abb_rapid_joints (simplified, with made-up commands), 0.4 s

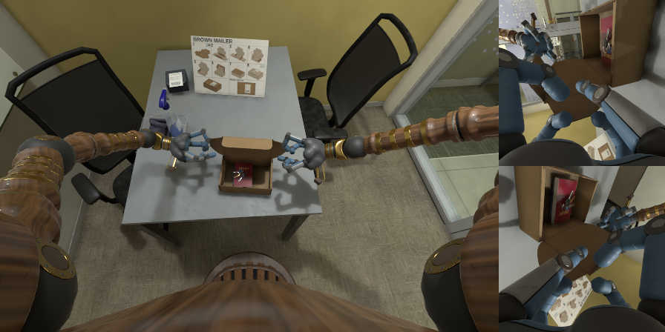R joints 50 84 -145 99 32 26 50, 575 -131 200, 15 85 -50, 50 37 78, 14, tips 0 0 179, 34 0 132, 0 34 132, -35 0 132. L joints 45 63 -131 54 -3 70 83, 622 165 149, -12 -96 -26, -61 27 -75, 15, tips 0 0 178, 35 0 132, 0 -34 132, -34 0 132. Torso joints 531. Base. Head 0 62. Camera 104 0 1006, 47 0 -88, 0 -100 0
T_ROB_R: MoveAbsJ [50.2,84.4,-145.3,98.7,31.7,26.3,50.1], v10, fine, tool0;
T_ROB_R: g_MoveTo 14.3;
T_ROB_R: Set_thumb [0.0,0.0,179.1];
T_ROB_R: Set_index [34.2,-0.1,132.3];
T_ROB_R: Set_middle [0.1,33.9,132.0];
T_ROB_R: Set_ring [-34.7,0.1,132.0];
T_ROB_L: MoveAbsJ [45.0,63.0,-130.8,54.0,-2.7,70.1,83.4], v10, fine, tool0;
T_ROB_L: g_MoveTo 14.7;
T_ROB_L: Set_thumb [0.0,-0.1,178.4];
T_ROB_L: Set_index [34.7,0.0,132.0];
T_ROB_L: Set_middle [0.4,-34.5,131.7];
T_ROB_L: Set_ring [-34.0,-0.2,132.1];
Set_torso [530.9];
Set_base [0.0,0.0,0.0];
Set_head [0.1,61.6];

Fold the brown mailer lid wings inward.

T_ROB_R: MoveAbsJ [43.6,75.4,-145.7,71.8,18.5,55.0,68.6], v300, fine, tool0;
T_ROB_R: g_MoveTo 14.5;
T_ROB_R: Set_thumb [0.0,-0.4,179.4];
T_ROB_R: Set_index [34.2,-0.1,132.2];
T_ROB_R: Set_middle [0.1,34.0,131.9];
T_ROB_R: Set_ring [-34.7,0.2,131.9];
T_ROB_L: MoveAbsJ [45.1,62.9,-130.8,54.0,-2.6,70.1,83.3], v10, fine, tool0;
T_ROB_L: g_MoveTo 14.9;
T_ROB_L: Set_thumb [0.0,0.5,179.2];
T_ROB_L: Set_index [34.8,0.0,131.9];
T_ROB_L: Set_middle [-0.6,-34.4,132.7];
T_ROB_L: Set_ring [-34.1,-0.2,132.0];
Set_base [-0.1,0.1,0.0];
